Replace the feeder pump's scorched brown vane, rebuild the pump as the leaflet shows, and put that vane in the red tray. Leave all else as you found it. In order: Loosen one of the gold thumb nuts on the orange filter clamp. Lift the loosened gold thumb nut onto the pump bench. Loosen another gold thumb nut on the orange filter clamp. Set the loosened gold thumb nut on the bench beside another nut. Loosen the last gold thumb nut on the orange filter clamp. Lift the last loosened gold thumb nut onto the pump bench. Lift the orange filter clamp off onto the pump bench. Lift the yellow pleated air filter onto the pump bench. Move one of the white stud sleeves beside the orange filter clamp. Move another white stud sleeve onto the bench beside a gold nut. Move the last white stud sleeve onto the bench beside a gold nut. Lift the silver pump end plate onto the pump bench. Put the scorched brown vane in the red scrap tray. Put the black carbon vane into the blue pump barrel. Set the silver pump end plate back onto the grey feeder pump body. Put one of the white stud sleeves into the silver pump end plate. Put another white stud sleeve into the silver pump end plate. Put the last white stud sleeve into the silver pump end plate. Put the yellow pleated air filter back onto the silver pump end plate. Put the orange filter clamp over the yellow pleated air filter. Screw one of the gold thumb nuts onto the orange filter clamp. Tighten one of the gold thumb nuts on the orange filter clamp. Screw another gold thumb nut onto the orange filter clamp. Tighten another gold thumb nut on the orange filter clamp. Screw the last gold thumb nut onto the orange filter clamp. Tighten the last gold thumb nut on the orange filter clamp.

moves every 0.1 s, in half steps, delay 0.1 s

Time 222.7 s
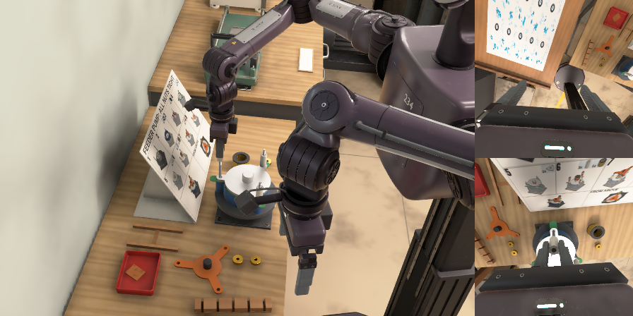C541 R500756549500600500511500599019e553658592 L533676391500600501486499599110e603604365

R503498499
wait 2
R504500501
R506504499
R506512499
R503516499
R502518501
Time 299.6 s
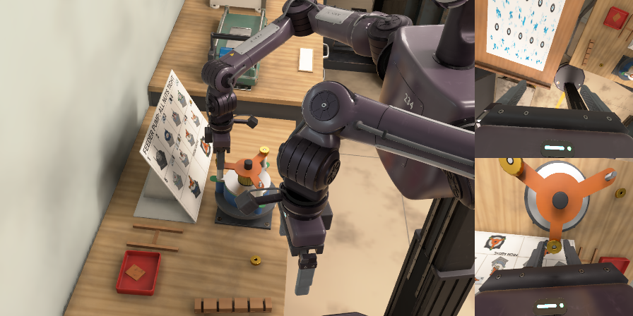C541 R500765549500600500518500402037e554667591 L533676391500600501486499599110e604604365

R503498499500394500500
R503498499500394500500
R503498499500392500500e492490494
R503498499499392502500
R501498498499394502500
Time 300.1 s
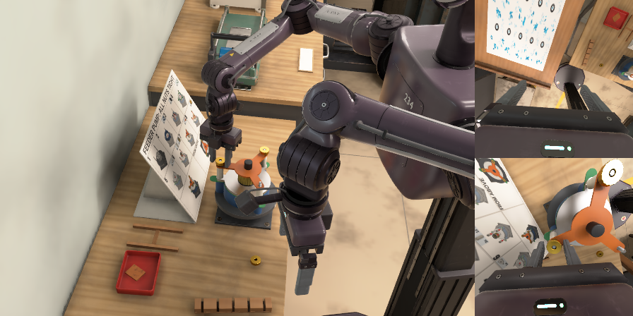C541 R500765549500600500593500464037e553665591 L533676391500600501486499599110e604604365

R504500501500394500500e491486496
R503498499500392500500
R500498500500392500500
R502498501500394500500
R503498499499394502500
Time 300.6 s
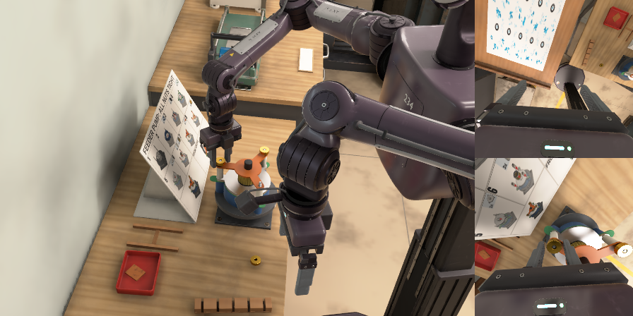C541 R500765549501600500578500562037e551662590 L533676391500600501486499599110e604604365

R503498499499392502500
R503498499500394500500e490484493
R503498499500394500500
R502498501500392500500
R503498499500394500500
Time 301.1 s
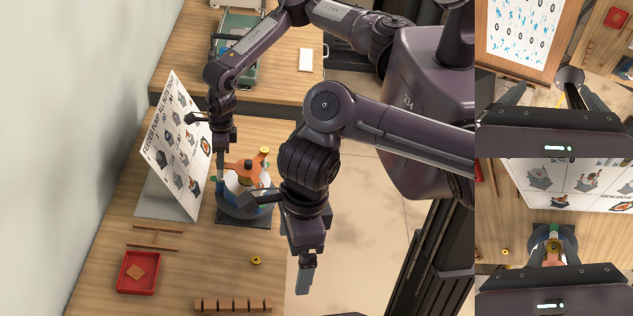C541 R500765549501600500487500599037e550659590 L533676391500600501486499599110e604604365

R503498499499394502500
R503498499499392502500
R503500499500392500500e486484488
R501498498500394500500
R502498501500402500500
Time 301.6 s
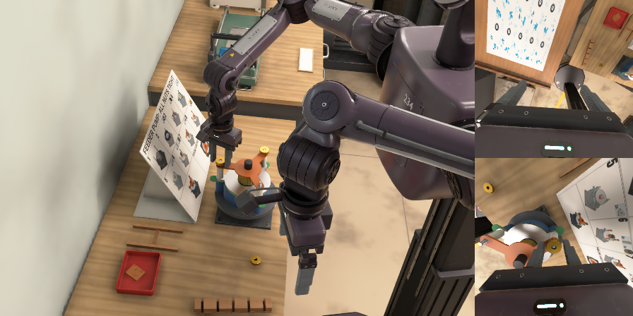C541 R500765549500600500408500539037e549655589 L533676391500600501486499599110e604604365

R503500499500438500500
hold
hold
hold
R504498501500500500462
hold
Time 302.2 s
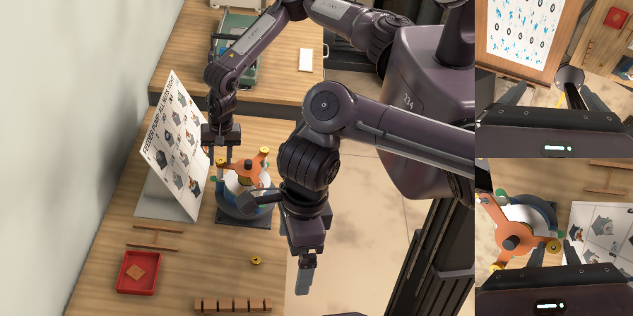C541 R500765549500600500400500493037e548654588 L533676391500600501486499599110e604604365

R502498501
hold
hold
hold
R501498498500524500500
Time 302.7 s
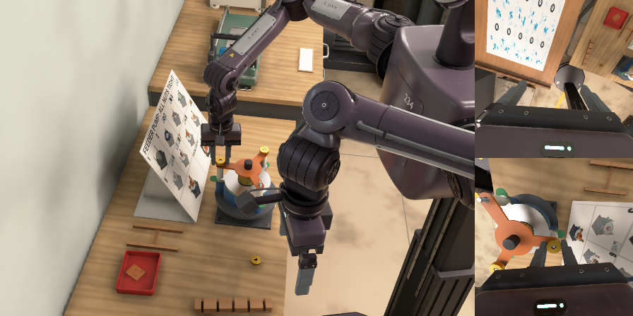C541 R500765549500600500400500493029e548654588 L533676391500600501486499599110e604604365

R501498498500568500500
R501498498500598500500
R501498498500606500500
R501498498500608500500e500508500
R501498498500608500500
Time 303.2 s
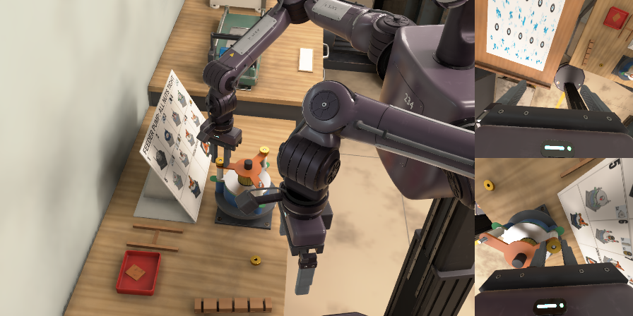C541 R500765549500600500416500555029e549657589 L533676391500600501486499599110e603604365

R501498498500606500500
R500498500500606500500
R500498500500608500500
R500498500500608500500e498508496
R500498500500608500500
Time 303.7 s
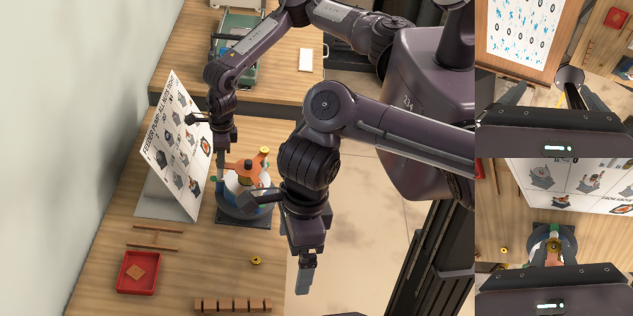C541 R500766549500600500504500600029e551660590 L533676391500600501486499599110e604605366

R500498500500608500500
R500498500500608500500
R500498500501606498500
R502498501501606498500
R502498501500608500500e496508495
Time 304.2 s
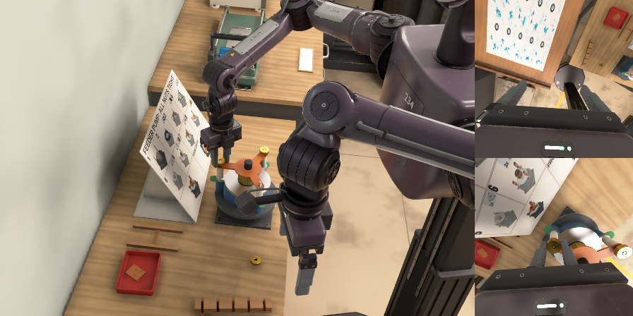C541 R500766549500600499588500548029e552663591 L533676391500600501486499599110e603604365

R502498501500608500500
R502498501501608498500
R502498501501606498500
R502498501500606500500
R502498501500606500500e497504498
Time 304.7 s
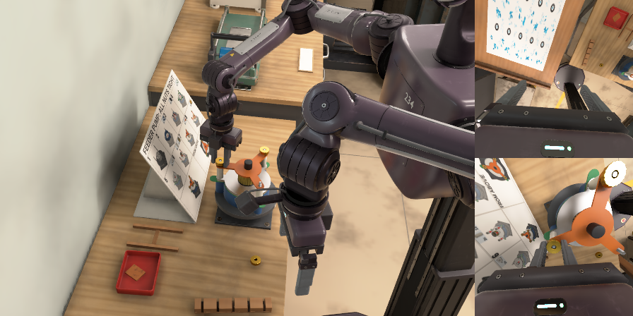C541 R500766549500600500586500449029e553665591 L533676391500600501486499599110e603604365

R502498501500608500500
R502498501500608500500
R503498499500608500500
R503498499500582500500
R503498499500538500500
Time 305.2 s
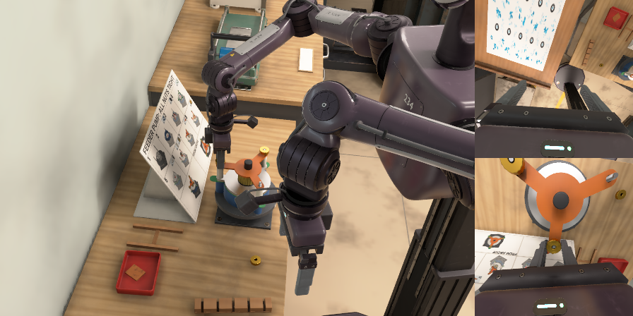C541 R500766549500600500499500400029e554668591 L533676391500600501486499599110e604604365

hold
hold
R503498499500500500515
R503498499500500500509
hold
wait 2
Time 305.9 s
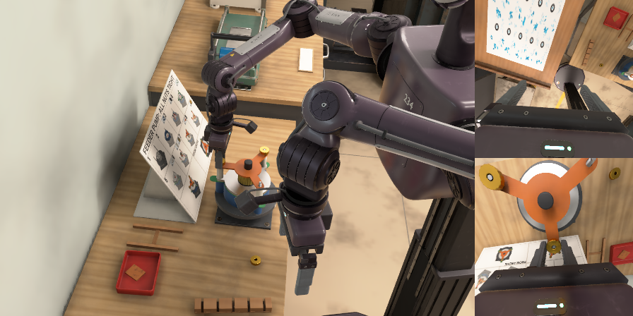C541 R500766549500600500482500402034e554668591 L533676391500600501486499599110e604604365

hold
R503498499500492500500
R503498499500454500500
R503500499500414500500e490492493
R502500501500396500500
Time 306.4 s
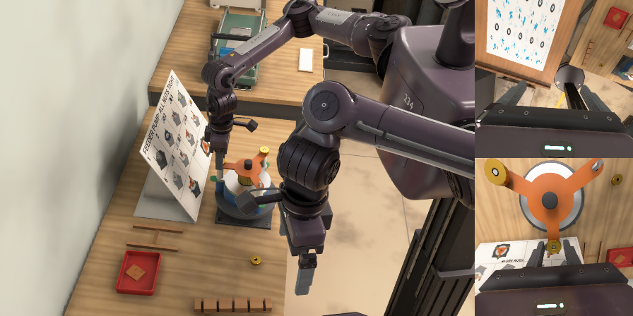C541 R500766549500600500498500400038e554668591 L533676391500600501486499599110e604604365

R503498499500392500500
R503498499500392500500
R503498499500394500500e492486497
R502498501500394500500
R503498499500394500500
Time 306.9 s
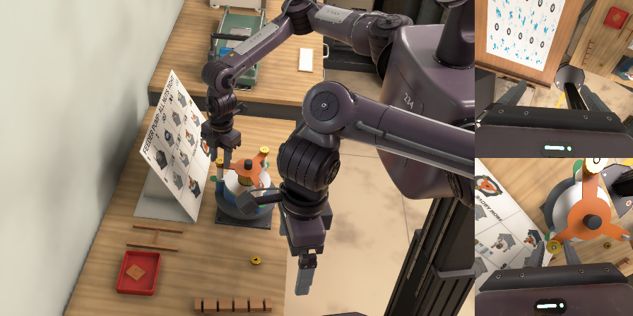C541 R500766549500600500584500446038e553665591 L533676391500600501486499599110e603604365

R503498499500392500500
R503498499499394502500
R503500499499394502500
R502498501500394500500e488490492
R502498501500394500500
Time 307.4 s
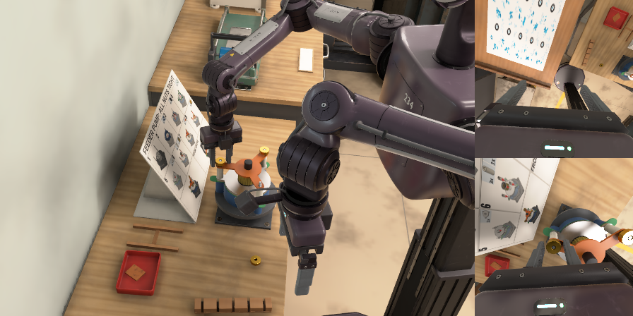C541 R500766549500600500589500545038e552663591 L533676391500600501486499599110e604604365

R501498498500392500500
R503498499500392500500e490488493
R503498499499394502500
R503498499499394502500
R502498501500394500500
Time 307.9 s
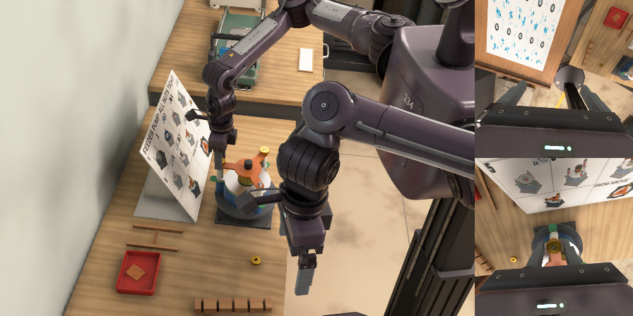C541 R500766549500600500508500600038e551660590 L533676391500600501486499599110e604604365

R503498499500392500500e486488488
R503498499500392500500
R500498500499394502500
R503500499500394500500
R503498499500392500500e485484490
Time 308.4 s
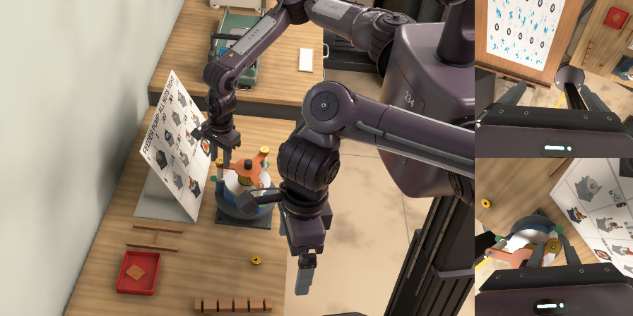C541 R500766549500600500418500558038e549657589 L533676391500600501486499599110e603603365

R503498499500400500500
R502496501500440500500
R502498501500480500500
hold
hold
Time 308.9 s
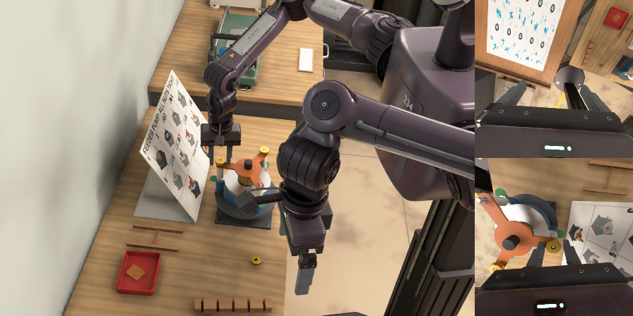C541 R500766549500600500400500492038e548654588 L533676391500600501486500599110e604605366

R503498499500502500462
hold
hold
hold
hold
hold
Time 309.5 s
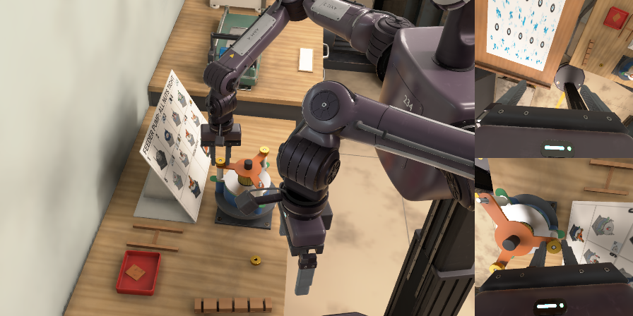C541 R500766549500600500400500493029e548654588 L533676391500600501486499599110e604605366

R502498501500508500500
R502498501500546500500
R502498501500586500500
R503498499500602500500
R503498499500606500500
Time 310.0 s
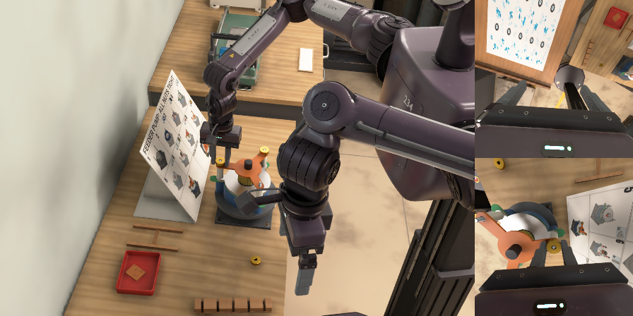C541 R500766549500600500404500527029e548655588 L533676391500600501486499599110e604605366

R503498499500608500500
R502498501500608500500e500510500
R502498501500606500500
R502498501500606500500
R502498501500606500500
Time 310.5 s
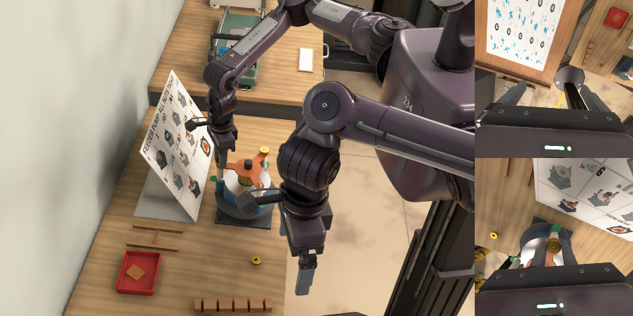C541 R500766549500600500474500597029e550659590 L533676391500600501486499599110e604605366

R502498501500608500500e494510494
R502498501500608500500
R502498501500608500500
R502498501501606498500
R502498501501606498500
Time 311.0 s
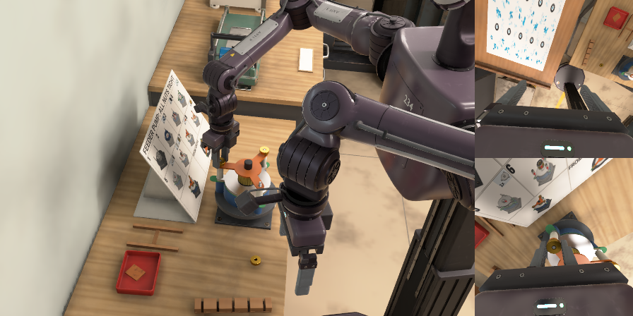C541 R500766549500600499570501572029e552662591 L533676391500600501486499599110e604605366

R502498501500608500500e494508494
R502498501500608500500
R502498501501606498500
R502498501501606498500
R502498501500608500500
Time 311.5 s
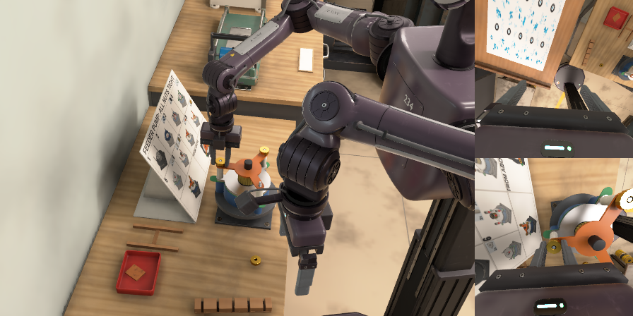C541 R500766549500600500597500477029e553665591 L533676391500600501486499599110e604604365

R502498501500608500500e497504498
R502498501500606500500
R502498501500606500500
R502498501500608500500
R502498501500602500500
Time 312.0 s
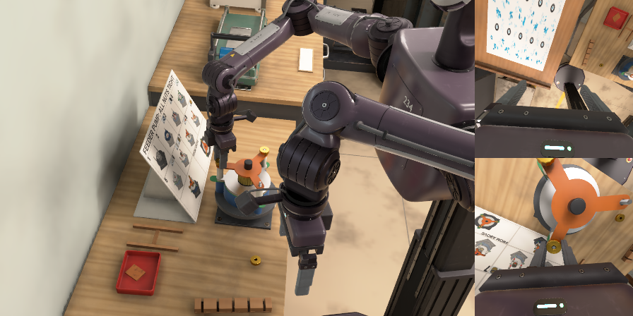C541 R500766549500600500531500405029e554667591 L533676391500600501486499599110e604605366

R502498501500562500500
R503498499500524500500
hold
hold
R503498499500502500516
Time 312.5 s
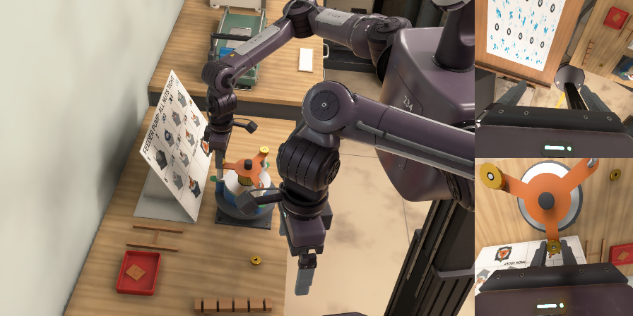C541 R500766549500600500484500401028e554668591 L533676391500600501486499599110e604605366

hold
hold
hold
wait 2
R503496499
R503482499
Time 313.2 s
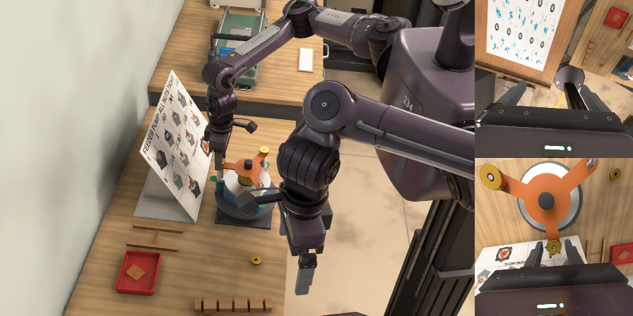C541 R500766549500600500483500401044e554668591 L533676391500600501486499599110e604605366

R502466497500498500500
R507462486500486500500
R516468472500466500500
R523482458500440500500e485490490
R529494445500418500500
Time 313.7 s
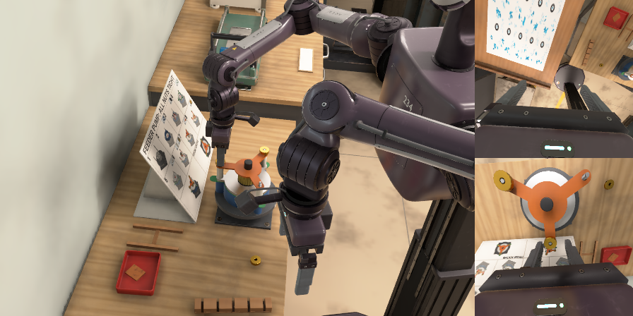C541 R502759546500600500496500400044e555666592 L533676391500600501486499599110e604605366

R530504441500406500500
R530512443500402500500
R529514445500402500500
R529518445500402500500e471506471
R529522445500404500500e469506467
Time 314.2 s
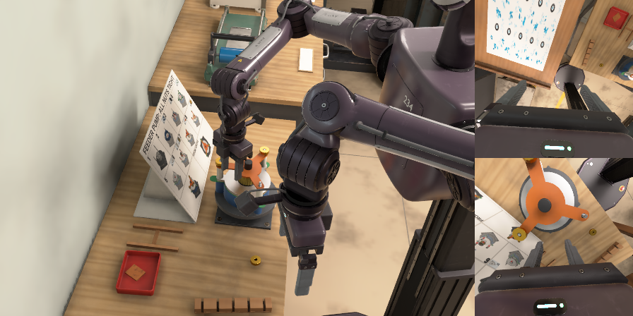C541 R509760531500600500575500434044e549667587 L533676391500600501486499599110e604605366

R529522445499404502500e472510467
R529526445500402500500e471514464
R527530446500402500500e468514457
R527534446500404500500e469514456
R529538445499404502500e472516452
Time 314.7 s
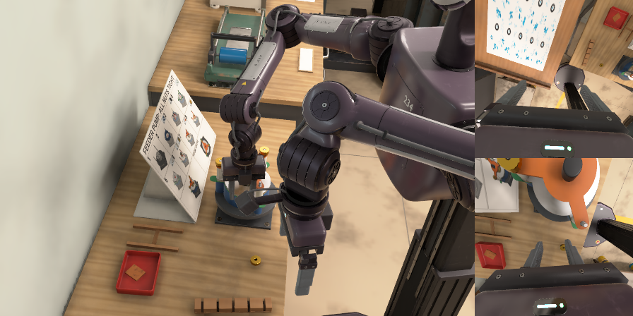C541 R517768515500600500598500522044e541670578 L533676391500600501486499599110e604605366

R531544446499402502500e472518448
R529552445498402499500e472520441
R529566445498408499500e475528433
R527578448499416502500
R521582461499440502500
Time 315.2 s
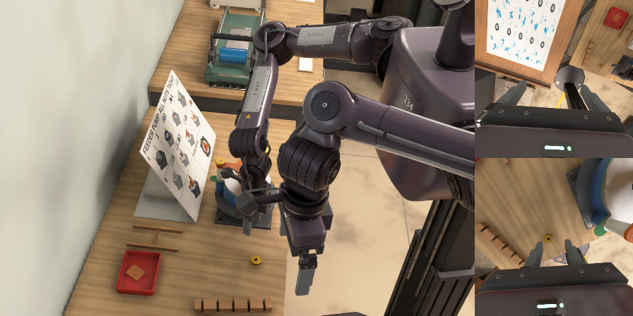C541 R524782499501600500541500591044e534675563 L533676391500600501486499599110e604605366

R515578474500468500500
R509560489500486500500
R504536498
R503516502
R503504502
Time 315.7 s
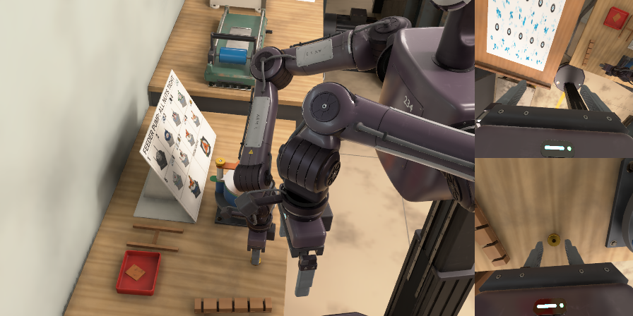C541 R527801493501600501511499599044e533685551 L533676391500600501486499599110e604605366

hold
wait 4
R501498503
hold
R502498504
hold
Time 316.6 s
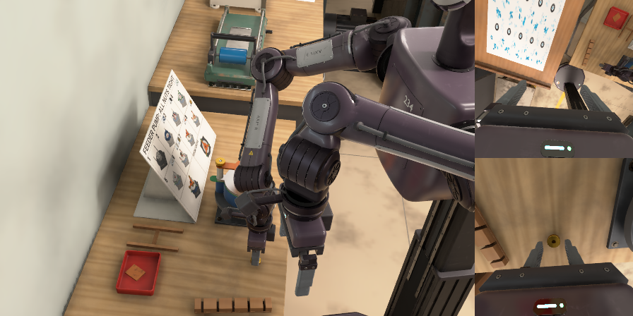C541 R527801493500600500511500599044e533685551 L533676391500600501486499599110e604605366

hold
R502514501
R502526501499498502500
R502526501
R502520501
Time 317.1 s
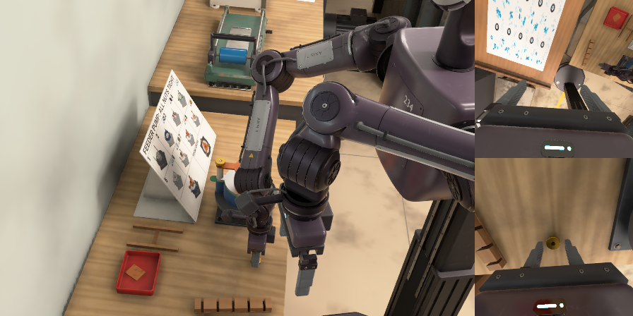C541 R527804493500600500511500599044e534687550 L533676391500600501486499599110e604605366

R503512502
hold
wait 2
R502498501500500500460
R502498501500500500460
R502498501500502500460
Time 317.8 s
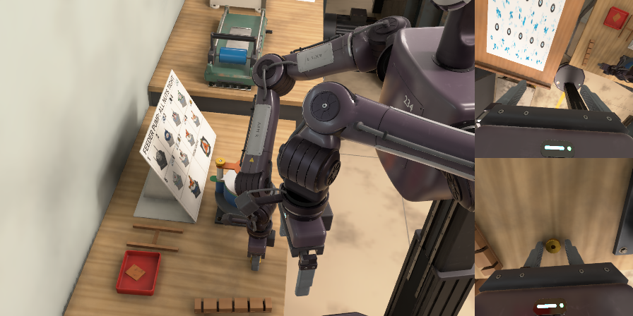C541 R527807493500600500511500599044e535688549 L533676391500600501486499599110e604605366

hold
hold
R502500501500498500466
hold
hold
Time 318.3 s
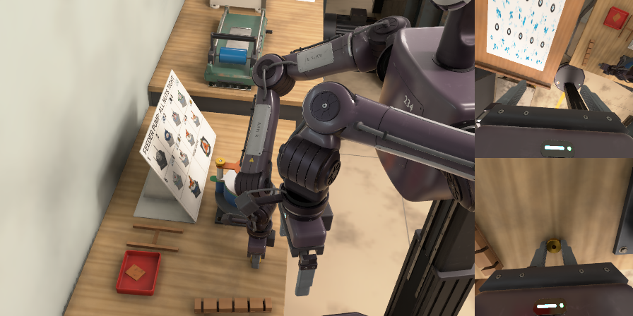C541 R527807493500600500511500599028e534688549 L533676391500600501486499599110e604605366

R502490501
R502472501
R501448506499498502500
R502424511500494500500e487454527
R501410517500482500500e485440531
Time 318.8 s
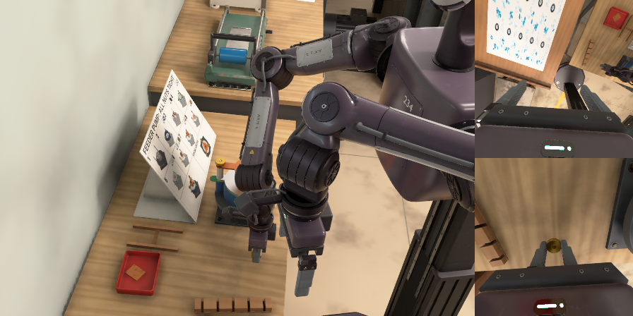C541 R528799493499600500509500600028e534685552 L533676391500600501486499599110e604605366

R502404526500462500500
R505406537501442498500
R503412545501426498500
R503422550500414500500
R505434551500408500500
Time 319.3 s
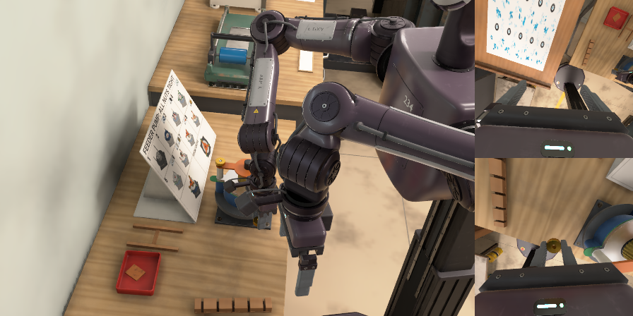C541 R528773503500600500459500591028e532666564 L533676391500600501486499599110e604605366

R505444551501406498500e517442540
R502454552501406498500e521450538
R503462550500406500500e528470545
R505468551500406500500e536482548
R503474553500408500500e538486547
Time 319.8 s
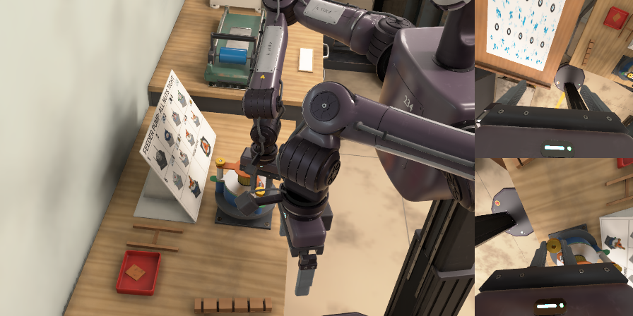C541 R528760516500600500403500524028e539653578 L533676391500600501486499599110e604605366

R503482550500412500500e541500547
R503492543500426500500e533504534
R504508534500448500500e518506519
R501516520500470500500e506510509
R502522508e494508498
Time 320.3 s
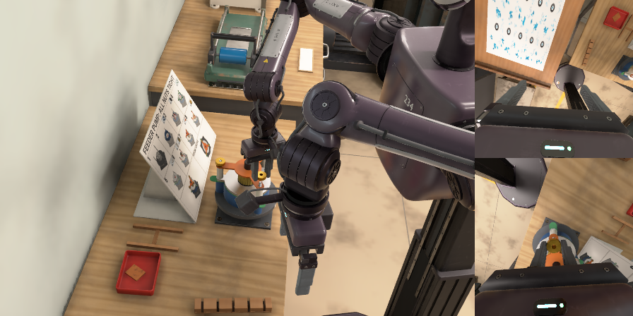C541 R529758528500600500409500459028e549652589 L533676391500600501486499599110e604605366

R503518502e492506494
R503508499e493502496
Re496502499
hold
R502498501
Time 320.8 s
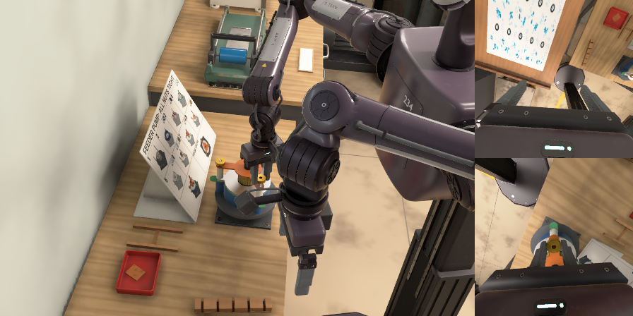C541 R529762528500600500410500456028e549653589 L533676391500600501486499599110e604605366

hold
hold
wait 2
R502498497
hold
hold
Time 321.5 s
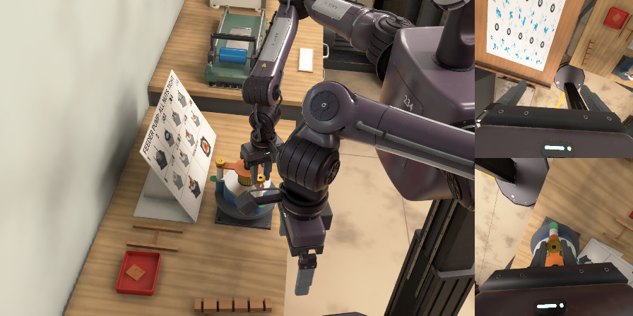C541 R529762528500600500410500457028e548653588 L533676391500600501486499599110e604605366

hold
hold
R502500504
R502506504502500501500
R502510501
R503508499
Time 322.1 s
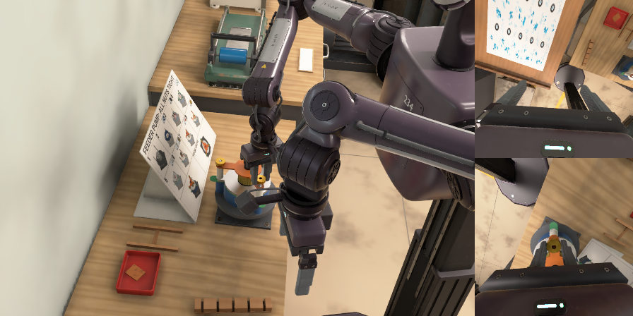C541 R529763528500600500410500457028e548653588 L533676391500600501486499599110e604605366

hold
hold
hold
R502502501
R502508501
R502510501
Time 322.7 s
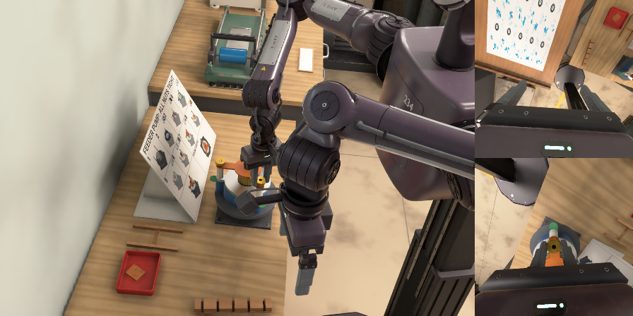C541 R529764528500600500410500457028e548654588 L533676391500600501486499599110e604605366

R500508500500508500500
R500506500500546500500
R500506500500586500500
R500506500500604500500
R501506498500608500500
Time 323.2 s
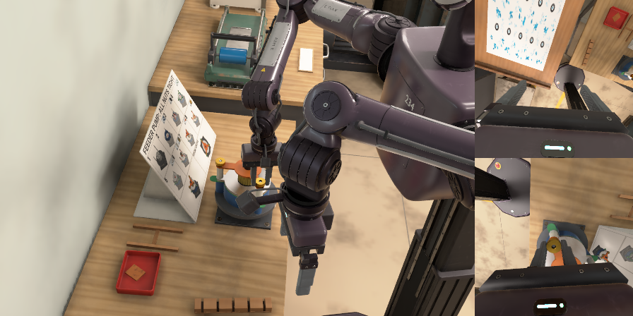C541 R529765528500600500400500499028e548656588 L533676391500600501486499599110e603605366

R501506498500610500500e500510500
R501506498500608500500
R501506498500608500500
R499506497500610500500
R498506499500608500500e502512501
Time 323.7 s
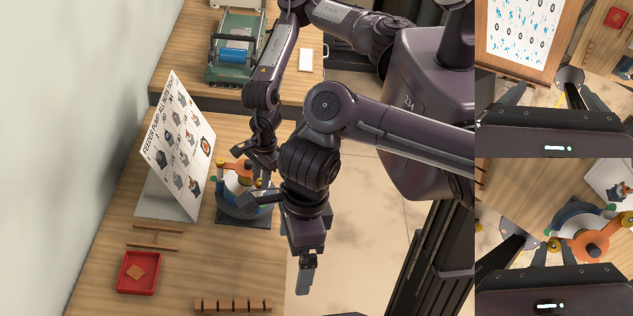C541 R529765528500600500448500585028e550659589 L533676391500600501486499599110e603605366

R498506499500608500500
R498506499500610500500
R498506499499610502500e503508502
R498506499499608502500
R500504500500608500500
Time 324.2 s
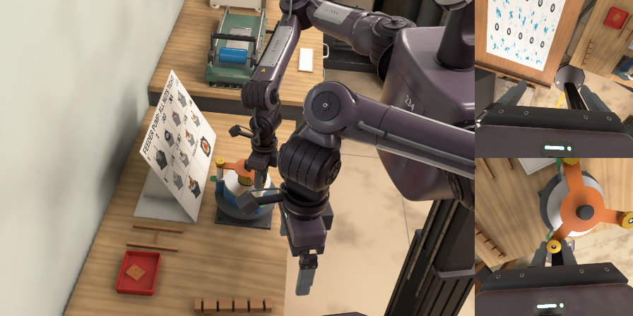C541 R529765528500600500547500588028e551662590 L533676391500600501486499599110e603605366

R500504500500610500500
R500504500500610500500e499508497
R499504502500608500500
R500504500500608500500
R500504500500608500500
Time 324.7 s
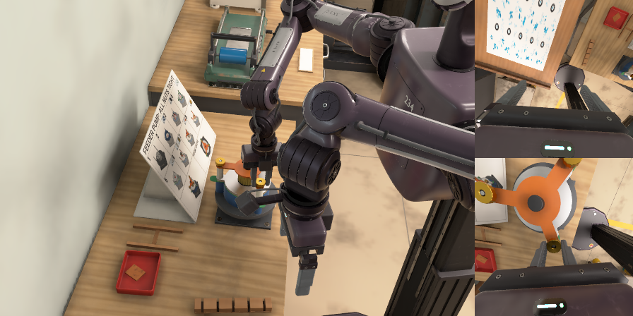C541 R529765528500600499600500505028e552664591 L533676391500600501486499599110e603605366

R502504501500608500500e499506497
R502504501500608500500
R502504501501610498500
R502504501501610498500
R502504501500600500500
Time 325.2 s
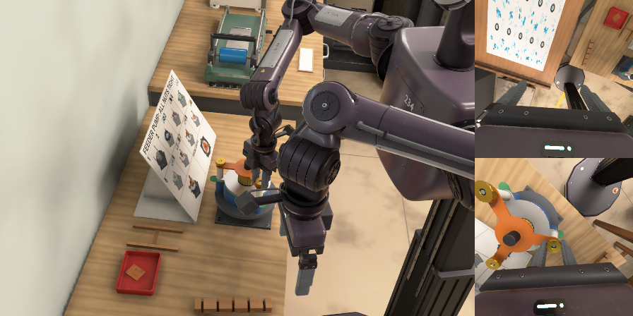C541 R529765528500600500555500417028e553666591 L533676391500600501486499599110e603604366

R502504501500562500500
R503504499500522500500
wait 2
R503504499500500500515
R503504499500500500510
hold
